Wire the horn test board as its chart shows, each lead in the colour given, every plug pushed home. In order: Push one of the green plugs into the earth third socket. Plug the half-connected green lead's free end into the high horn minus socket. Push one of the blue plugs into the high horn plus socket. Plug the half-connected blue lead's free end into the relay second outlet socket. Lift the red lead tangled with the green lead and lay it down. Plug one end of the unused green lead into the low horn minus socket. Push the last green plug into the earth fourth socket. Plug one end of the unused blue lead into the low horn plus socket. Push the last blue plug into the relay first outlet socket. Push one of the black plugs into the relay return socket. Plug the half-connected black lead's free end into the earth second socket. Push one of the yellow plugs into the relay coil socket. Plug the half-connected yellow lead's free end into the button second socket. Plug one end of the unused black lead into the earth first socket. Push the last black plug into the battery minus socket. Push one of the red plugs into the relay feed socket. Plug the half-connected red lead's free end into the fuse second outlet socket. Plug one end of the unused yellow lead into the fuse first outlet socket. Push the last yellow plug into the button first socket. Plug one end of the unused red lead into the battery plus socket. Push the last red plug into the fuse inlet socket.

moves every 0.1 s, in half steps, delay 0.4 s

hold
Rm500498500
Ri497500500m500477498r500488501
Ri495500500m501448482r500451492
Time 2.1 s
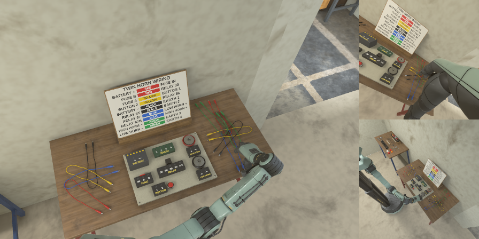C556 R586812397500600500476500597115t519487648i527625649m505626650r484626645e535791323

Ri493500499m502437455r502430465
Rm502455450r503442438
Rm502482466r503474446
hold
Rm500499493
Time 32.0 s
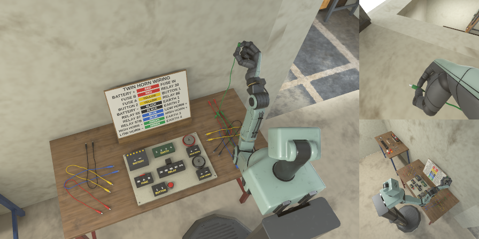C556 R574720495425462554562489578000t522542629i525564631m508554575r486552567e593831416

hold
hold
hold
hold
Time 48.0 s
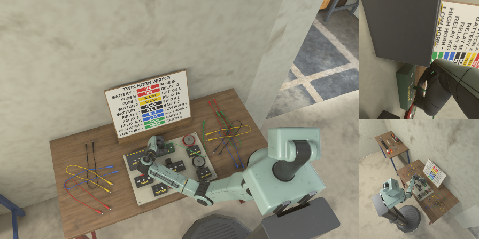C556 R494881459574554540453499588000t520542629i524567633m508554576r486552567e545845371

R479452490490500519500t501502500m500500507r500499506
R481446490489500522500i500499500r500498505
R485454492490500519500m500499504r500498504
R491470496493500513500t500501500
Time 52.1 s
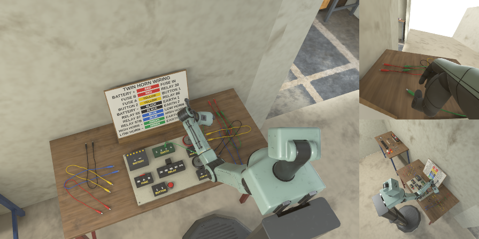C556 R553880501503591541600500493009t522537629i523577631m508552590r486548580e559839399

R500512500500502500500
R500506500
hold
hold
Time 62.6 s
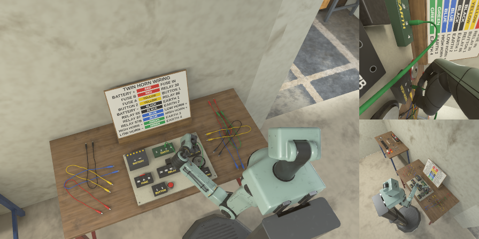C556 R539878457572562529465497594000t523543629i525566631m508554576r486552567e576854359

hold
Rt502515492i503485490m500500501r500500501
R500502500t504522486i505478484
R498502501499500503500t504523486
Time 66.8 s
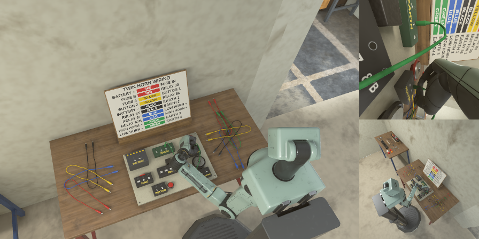C556 R539880457574561529465497594000t521544629i525566632m508554576r486552567e576854359

R499504498t500499500i501500500
Ri500501500
R500504500t500499500i500501500
Rt501499500i500501500
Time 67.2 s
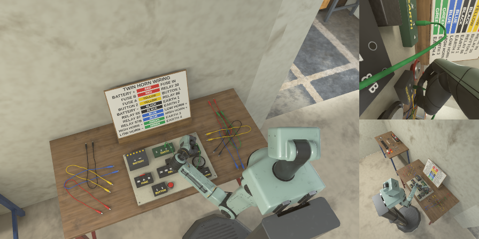C556 R539880457574561529465497594000t521544629i524566632m508554576r486552567e576854359

Rt501496500i500503500
R497498499t501492501i499508499m500499504r500499504
R494492497t501492500i499509498m500499507r500499506
R487478496499500503500t501496500i499505499m500500507r500499506
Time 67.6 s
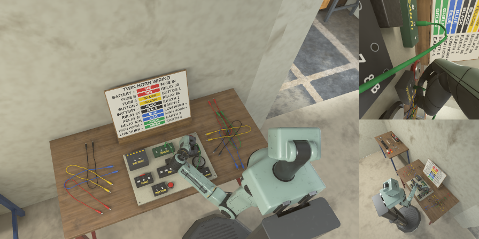C556 R539881457574561529465497594000t520543629i524568633m508554576r486552567e576854359

R481466494497500508500t501500500i500501499m499500507r500499507
R480452492496500513500t500502500m499500506r500499506
R480446492495500516500m500500505r500499505
R484454495496500513500
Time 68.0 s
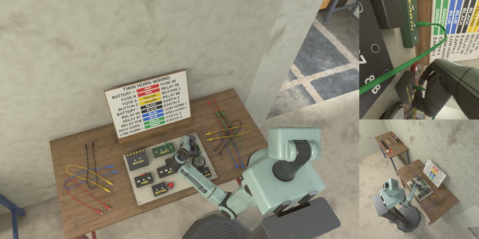C556 R538880456574561529465497594010t522535629i524576631m508553581r486550572e575854359

R489470497496500509500r500499501
R496486500m500500501
R500496500
hold
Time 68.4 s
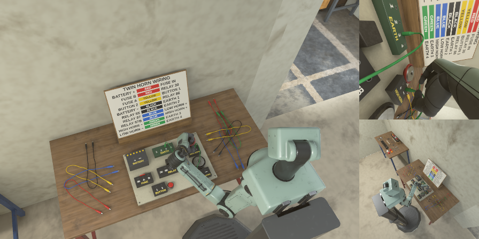C556 R533870455567569528465497594009t522537629i524576631m508553588r486549579e572854361

hold
hold
R500494500e500492500
R500482500e500482500
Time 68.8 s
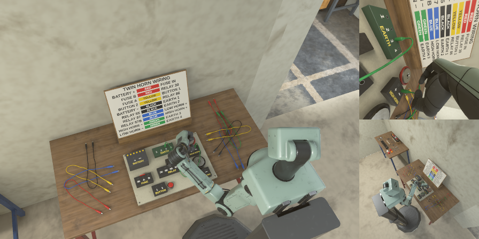C556 R532867454565571527465497594009t522537629i524576631m508553590r486548579e572853362

R500470500e500470500
R500460500e500462500
R500450500e498458501
R500452500e498458501
R500456500e498458501
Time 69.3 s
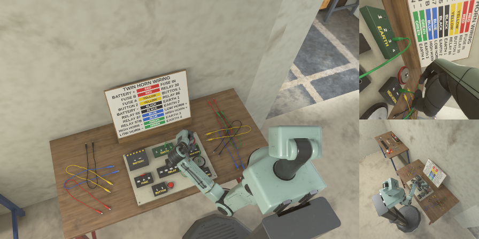C556 R532863454565571527465497594009t522537629i524576631m508553590r486548579e572850362

R500458500e500458500
R500458500e500458500
R500458500e500458500
R500460500e500458500
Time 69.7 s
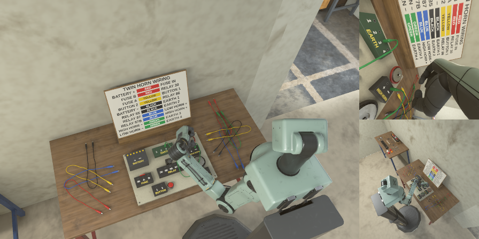C556 R532853454565571527465497594009t522537629i524576631m508553590r486548579e571841362

R500460500e502458499
R500458500e500458500
R500458500e500460500
R500460500e500460500
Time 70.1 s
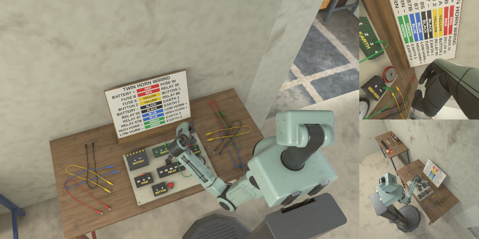C556 R532843454565571527465497594009t522537629i524576631m508553590r486548579e571831362

R500460500e502460499
R500462500e502460499
R502464499e502460499
R502472499e505460497
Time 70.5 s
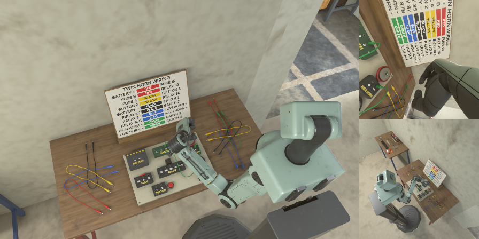C556 R532834454565571527465497594009t522537629i524576631m508553590r486548579e571822362

R500484500e504474498
hold
hold
hold
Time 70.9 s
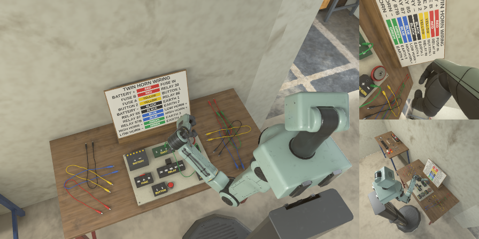C556 R532826454565571527465497594009t522537629i524576631m508553590r486548579e572813362

hold
hold
R507508505498494501500
R517518511497486504500
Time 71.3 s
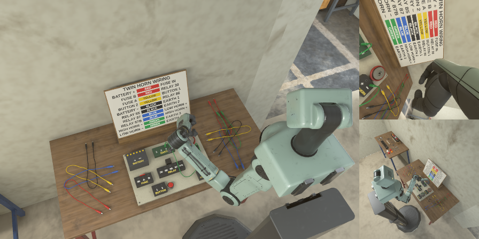C556 R532826454565571527465497594009t522537629i524576631m508553590r486548579e572812362

R531534520495476507500
R542546528491468509500
R547550530489464510500
R546550528490462512500
R545550526490462512500
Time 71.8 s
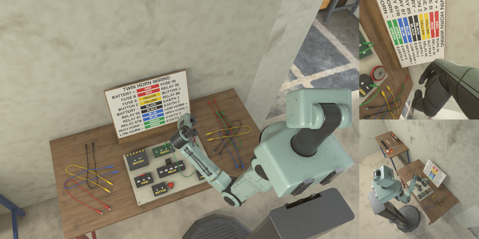C556 R534829456562573530458498591009t522537629i524576631m508553590r486548579e577813358

R545548522489466510500
R544546520487468509500
R544546515487468509500
R548546509483468511500
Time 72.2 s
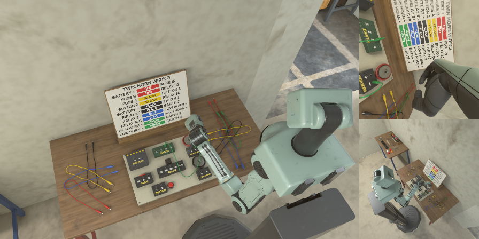C556 R543840463547579538436501576009t522537629i524576631m508553590r486548579e585813350

R550546501479468511500
R554546492474468511500
R561548478468468512500
R566550466461466511500
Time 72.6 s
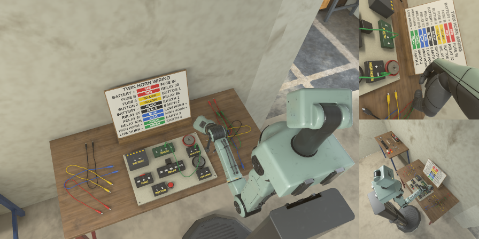C556 R552851467532586539419503558009t522537629i524576631m508553590r486548579e585813350

R567550461457466509500
R568550458454470508500
R567550452453472504500
R565546448451472501500
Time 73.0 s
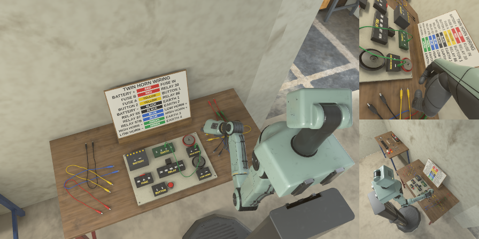C556 R564862463515595526407505535009t522537629i524576631m508553590r486548579e585813359

R565544444450472499500
R564542445451474496500
R558542447456478493500
R549538455462480493500
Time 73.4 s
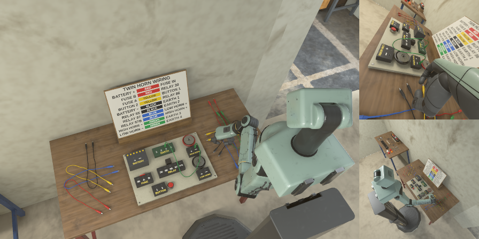C556 R579873452507600496401507510009t522537629i524576631m508553590r486548579e589811374

R535534464470484491500
R524528476480490492500
R510518488
R503510496498498496500
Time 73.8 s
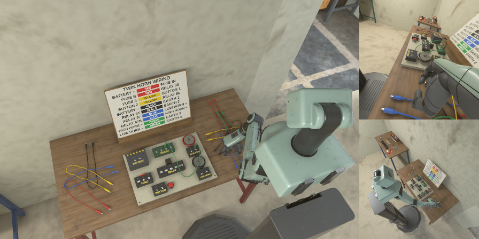C556 R593883439511593465401508490009t522537629i524576631m508553590r486548579e595806388

hold
hold
R501504497500496500500
R501512493500492500500
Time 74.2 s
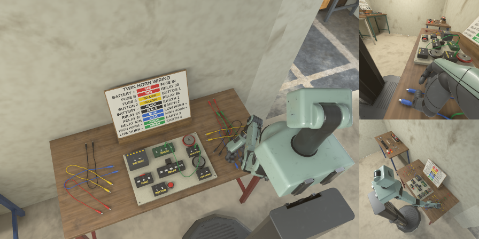C556 R597888434516588455402510483009t522537629i524576631m508553590r486548579e596804393

R501518488499488498500
R501522484499486498500
R501524488500490500500
R499522494500494500500
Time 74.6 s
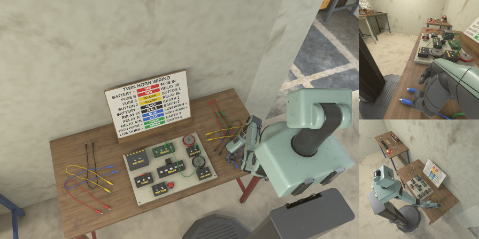C556 R597889434518588456402510480009t522537629i524576631m508553590r486548579e596804394

R499516498
R500510500
hold
hold
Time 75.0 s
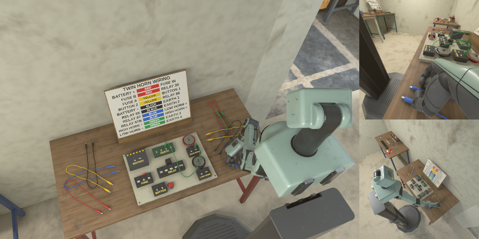C556 R598894431522587457404510472009t522537629i524576631m508553590r486548579e595803395

Rt500501500i499500501
Rt500504500i500497501
hold
Rt500503500i500497501
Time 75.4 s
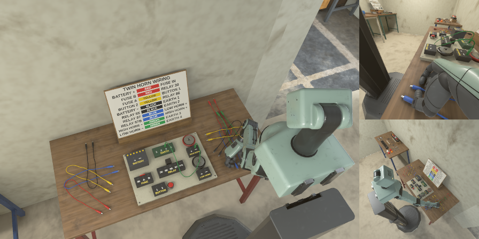C556 R597895431522588457405510471008t522537629i524575629m508553590r486548579e595803396

Rt500503500i500497501
Ri500497501
Rt500503500i500497501
Rt500503500i500497501
Rt500504500i500497501
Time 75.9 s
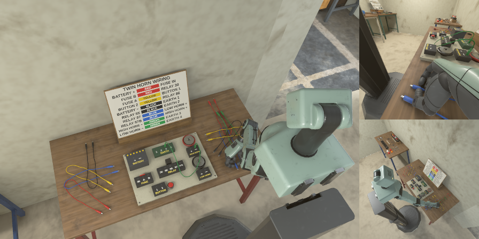C556 R597895431522588457405510471003t522541629i524572629m508553590r486548579e595803396

Rt500500499i500501500
Rt500502498i500499499m500500498r500500499
Rt500504497i500497498m500499496r500500496
Rt501505498i501496499
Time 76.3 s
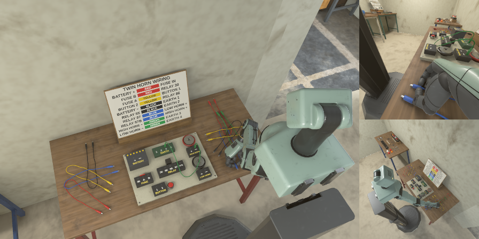C556 R598895431522588457405510471000t522543629i525568630m508553590r486548579e595803396

Rm500500496r500500496
R502500499m500500496r500500497
R502500499i500495498m500500496r500500497
R502498499m500500496r500501497
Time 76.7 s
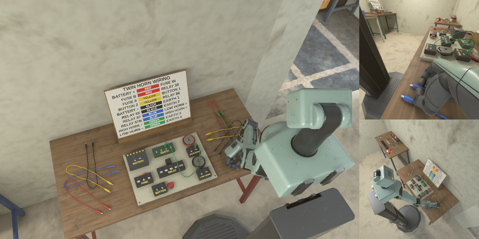C556 R598895431522588457405510471000t522544628i525568629m508552587r486548577e595803396

R500492500m500500496r500501497
R500484500m500500496r500501497
R500478500t500502499i501497499m500501497r500501497
R500474500t499501500i500498499m500501499r500501499
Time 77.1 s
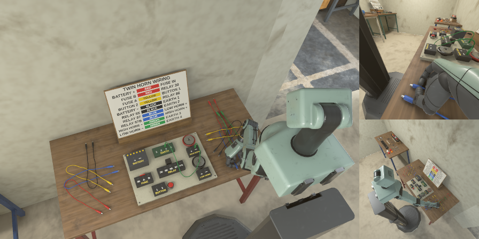C556 R598895431522588457405510472000t523545628i525568630m508552582r486548573e595803395

R500472500m500501502r500501501
R500470500t500501500r500500502
R499476498m500500502
R499484498t501502499
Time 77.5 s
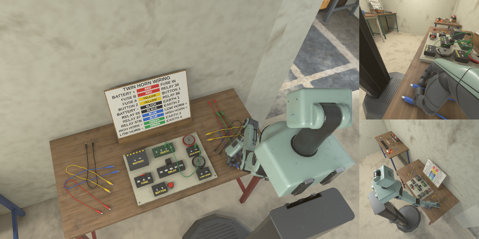C556 R598891431523588457405511472000t523544628i525568630m508553577r486550569e594804392

Rt500502499
Rm500500501r500500501
hold
hold
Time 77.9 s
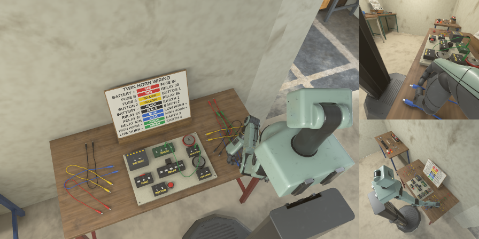C556 R598886431523588457405511472000t522544629i525568630m508553579r486550571e594806390

R500512500
R500526500
R500538500
R500540500i500497499
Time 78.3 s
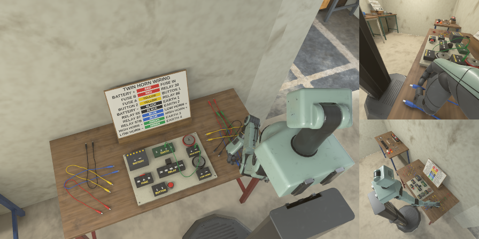C556 R598885431523587457405511472000t522544628i525568630m508553580r486550571e594806390

R501530502
R501518502i501496498m500500499r500500499
R500508500i500497498
Rt500502500
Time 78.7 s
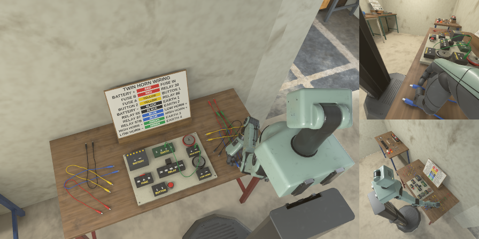C556 R598891431523587457405511472000t522544628i525568630m508553580r486550572e595804394

Rm500500501
Rr500500501
Rt500501499i500498499
Ri500499500m500500499r500500501
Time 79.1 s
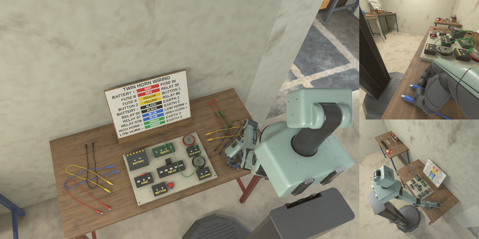C556 R598895431523587457405511472000t522544628i525568630m508553580r486550571e595803396

Rt500499500i500501500r500500499
hold
Rt500499500i500501500
Rt500498500i500501500
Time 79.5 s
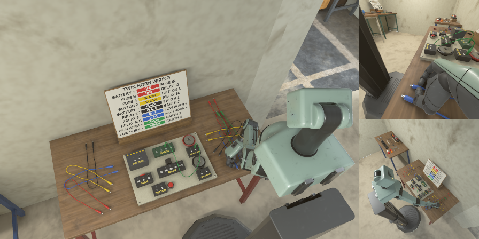C556 R598895431523588457405511472000t522544629i525568630m508553580r486550572e595803395

Rt500496500i499503500
Rt500494500i499507500m500500503r500499503
Rt500495500i499508500m500499506r500499506
Ri499507501m500500507r500499506
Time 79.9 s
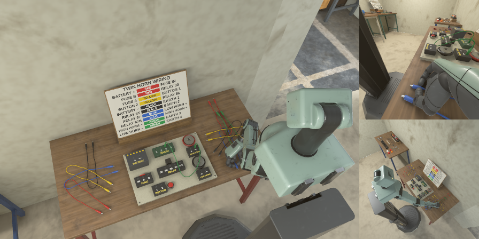C556 R598895431523588457405511472000t522543629i525569630m508553579r486550571e595803395

Ri499505501m500500506r500499505
hold
Rm500500502r500500502
R499496503
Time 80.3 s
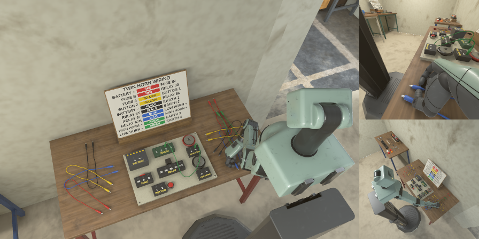C556 R598895431523588457405511472008t522537629i524576630m508552584r486549575e595803395

R497488506m500500501r500500501
R496480509i500500501
R496474513i500498500
R497476511
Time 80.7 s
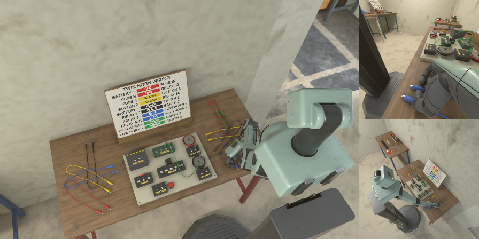C556 R598895431522588457405511472010t522536629i523578630m508553589r486548579e595803395

R497484508
R499492503
hold
hold
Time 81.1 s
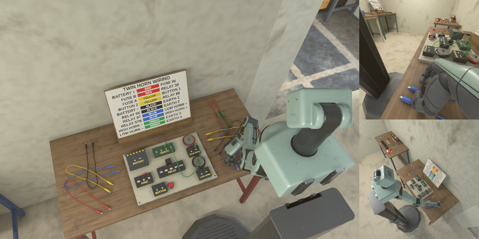C556 R597890434523588457405511472010t522536629i523578631m508553589r486548579e594803395

hold
R500500500504502503500i500499499
R500498500506504503500t501502499i501497499m500500499r500500499
R504498498512506505500t500499500i500499500m499500500r500500501
R504498498517508507500t500502499i500498499m500500499r500500499
